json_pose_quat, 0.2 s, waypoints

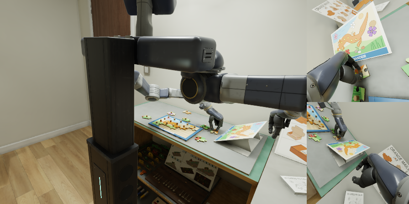R 403 -411 190, 3 2 -100, 91 42 4, 12, tips 15 28 125, 15 66 126, 6 44 74, -10 40 66, -21 39 60. L 566 -118 34, 1 -4 -100, -34 94 -4, 2, tips 15 -33 124, 16 -56 126, 7 -44 74, -10 -40 66, -22 -39 59. Base. Camera -398 -443 518, 71 63 -32, 68 -74 4
{"right": {"position": [0.403, -0.411, 0.190], "rotation": [0.008, 0.537, 0.843, 0.016], "gripper": 0.012, "thumb": [0.015, 0.028, 0.125], "index": [0.015, 0.066, 0.126], "middle": [0.006, 0.044, 0.074], "ring": [-0.010, 0.040, 0.066], "little": [-0.021, 0.039, 0.060]}, "left": {"position": [0.566, -0.118, 0.034], "rotation": [0.004, -0.174, 0.984, -0.021], "gripper": 0.002, "thumb": [0.015, -0.033, 0.124], "index": [0.016, -0.056, 0.126], "middle": [0.007, -0.044, 0.074], "ring": [-0.010, -0.040, 0.066], "little": [-0.022, -0.039, 0.059]}, "base": [0.000, 0.000, 0.000]}

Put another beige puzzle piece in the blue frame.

{"right": {"position": [0.403, -0.410, 0.190], "thumb": [0.015, 0.027, 0.125], "middle": [0.006, 0.043, 0.074], "ring": [-0.010, 0.040, 0.065], "little": [-0.021, 0.039, 0.059]}, "left": {"position": [0.567, -0.118, 0.037], "gripper": 0.000, "thumb": [0.016, -0.051, 0.119], "index": [0.019, -0.039, 0.119], "middle": [0.007, -0.044, 0.071], "ring": [-0.010, -0.040, 0.063], "little": [-0.020, -0.039, 0.057]}}
